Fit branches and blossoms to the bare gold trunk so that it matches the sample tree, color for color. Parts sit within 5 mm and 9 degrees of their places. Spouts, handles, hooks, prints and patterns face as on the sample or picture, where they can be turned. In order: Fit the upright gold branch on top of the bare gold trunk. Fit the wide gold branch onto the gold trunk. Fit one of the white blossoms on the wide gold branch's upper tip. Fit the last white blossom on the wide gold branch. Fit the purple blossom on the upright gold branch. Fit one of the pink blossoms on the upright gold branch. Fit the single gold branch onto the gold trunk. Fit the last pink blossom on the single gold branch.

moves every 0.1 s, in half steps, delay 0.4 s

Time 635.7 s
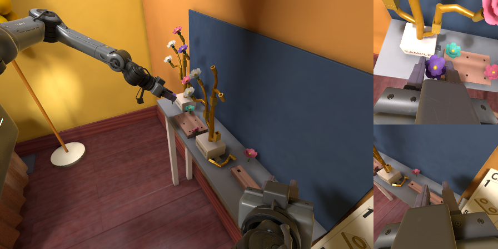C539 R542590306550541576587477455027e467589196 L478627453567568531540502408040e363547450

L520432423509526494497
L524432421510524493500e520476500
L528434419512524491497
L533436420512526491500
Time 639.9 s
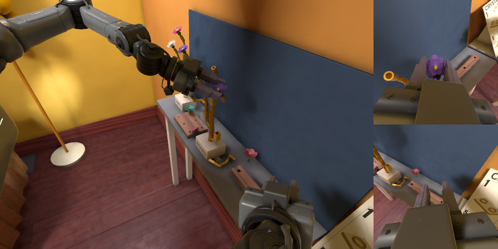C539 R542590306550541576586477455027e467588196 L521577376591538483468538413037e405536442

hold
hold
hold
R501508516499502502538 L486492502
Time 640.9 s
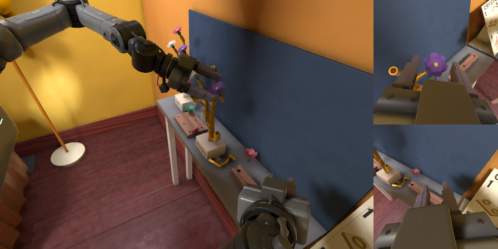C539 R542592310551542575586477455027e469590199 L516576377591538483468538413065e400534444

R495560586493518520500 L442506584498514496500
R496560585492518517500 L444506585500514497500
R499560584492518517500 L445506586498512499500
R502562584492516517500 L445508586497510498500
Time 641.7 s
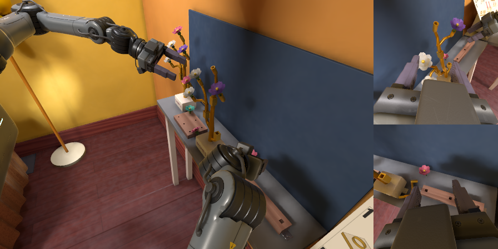C539 R542617347553561559578494437065e480606239 L489575409588535468456538419065e355543449

R532558551499506504500 L447508588503504500500
R532548534 L447508588
R526532519 L448504586501500498500
R514516508 L449506582501500498500e484508491
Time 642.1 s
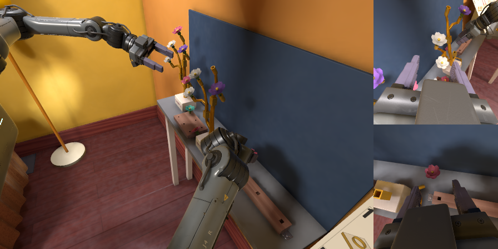C539 R544631365552569550570499429065e481606258 L477576429587532463452538421065e341545445

L451506576e489508494
L464502558
L477502538502500501500
L488502519
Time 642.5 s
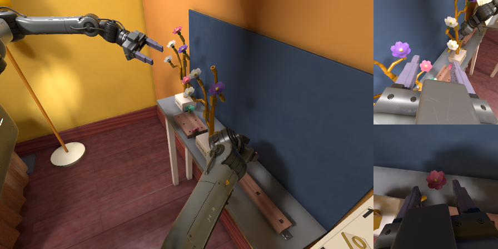C539 R550641374551571548568500427065e483603267 L466578449586532462451540423065e334546442

hold
R500500500
hold
R502500501
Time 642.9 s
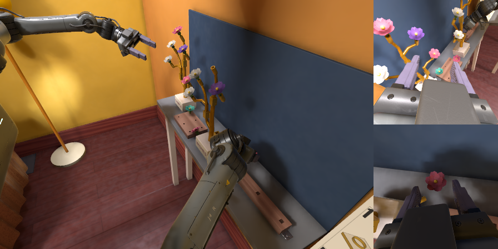C539 R550642374552571548568500427065e483603267 L457578462586532462451541423065e332547441

R508508506
R513516512501500498500
R517520518
R518524519500500500497
R516522515
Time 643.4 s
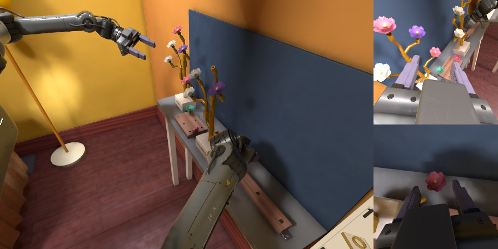C539 R550642374552571548568500427065e483603267 L457578463586533462451541423065e332547441

R512516511
R506508505
hold
R500500500500500500497
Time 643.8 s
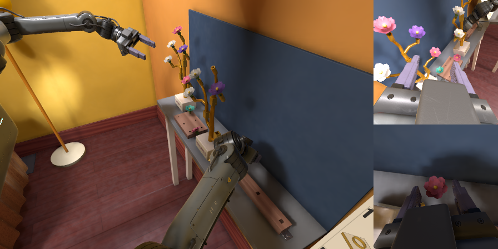C539 R554647377552570549568500427065e483601272 L457578463586533462451541423065e332547441

hold
R500500500500500500497
hold
R500500500500500500497
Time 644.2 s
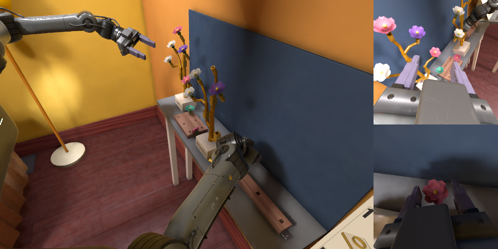C539 R556649379552570549568500427059e484600275 L457578463586533462451541423065e332547441

hold
R500500500500500500497
hold
R500500500500500500497
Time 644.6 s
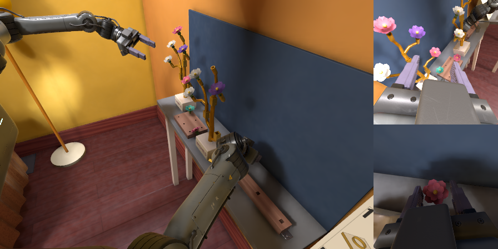C539 R556649379552570549568500427056e484600275 L457578463586533462451541423065e332547441

hold
R498498499500500500497
R495484496
R492466491500500500497
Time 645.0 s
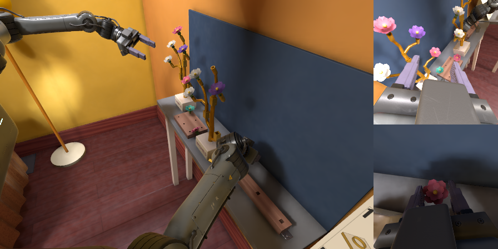C539 R556649379552570549568500427047e484600275 L457578463586533462451541423065e332547441

R484448481e507502470
R477434470500500500497
R478418466503500500497
R481408466504502498497
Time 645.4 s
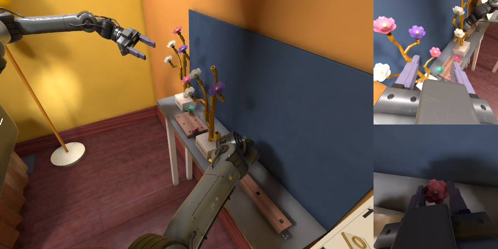C539 R555648379552570549569500427045e484600274 L457578463586533462451541423065e332547441

R486400469509502494497
R489396474513502492497
R491396478517504490497e503502480
R494394485521508488497e507498478
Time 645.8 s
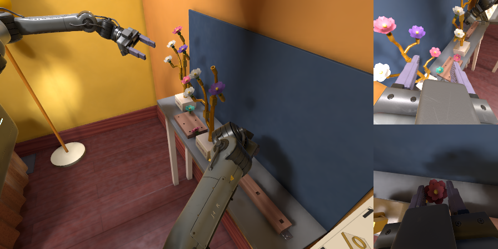C539 R551633373552570549569500427042e484602266 L457578462586533462450541423065e332547441

R492392491522510487497e508494483
R488392496522514484497
R481396506520516483497
R473398512518514483497
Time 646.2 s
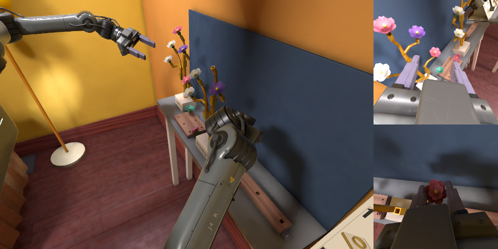C539 R548610367557561554567503426040e484603261 L457578463586533462451541423065e332547441

R464404521510512483497
R456410529505508484500
R446422539500502483497
R436432545493496482500
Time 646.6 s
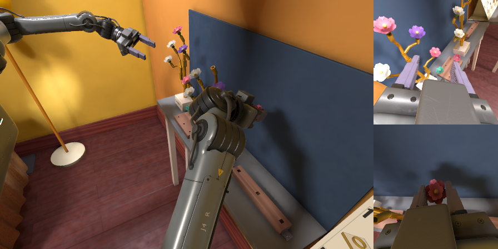C539 R545586366569545557560508420038e486601258 L457578463586533462451541423065e332547441

R428444549489490482497
R424456555486486482500
R425470556484486485500
R429482554486486489497
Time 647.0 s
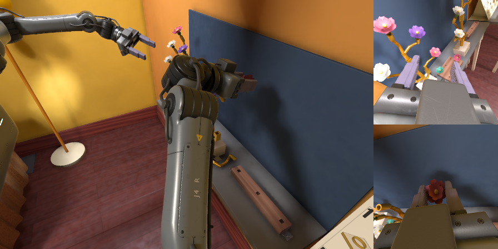C539 R533565374578532554556503417037e495588266 L457578463586533462451541423065e332547441

R448496543492490494500
R470506527
R488506513
R496502505500500500500
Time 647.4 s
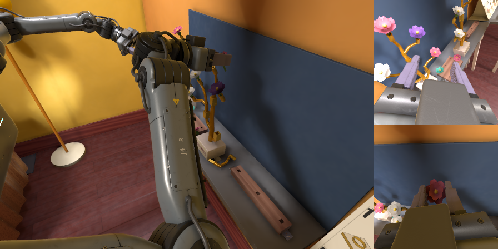C539 R519556385576528558563488423037e495583276 L457578463586533462451541423065e332547441

hold
hold
hold
hold
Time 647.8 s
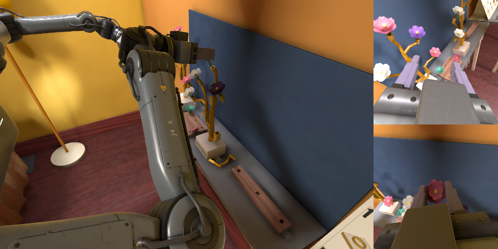C539 R511557392575529560565484426037e495580282 L457578463586533462451541423065e332547441

R502502501502500497500
R505506504505500496500
R508510503
R508512503
R506512505
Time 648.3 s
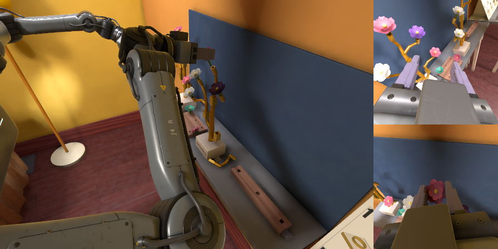C539 R511557392575528560565484426037e495580282 L457578463586533462451541423065e332547441

R508508506501500498500
R511508508
R514510508
R514518508
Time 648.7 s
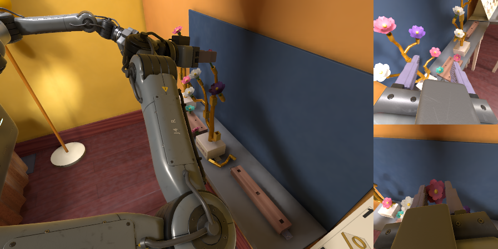C539 R513559393575526561565484426037e497577279 L457578463586533462451541423065e332547441

R512522507499500502497e505490496
R509516504
hold
hold
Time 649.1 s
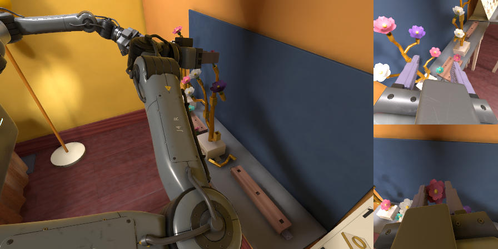C539 R515560394575525561565484426037e499574279 L457578463586533462451541423065e332547441

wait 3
R492506497
R483506492497500500528
hold
R494504498
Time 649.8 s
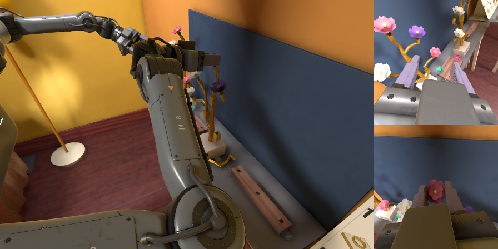C539 R516562395575525561565485426037e499572278 L457578463586533462451541423065e332547441

hold
hold
hold
hold
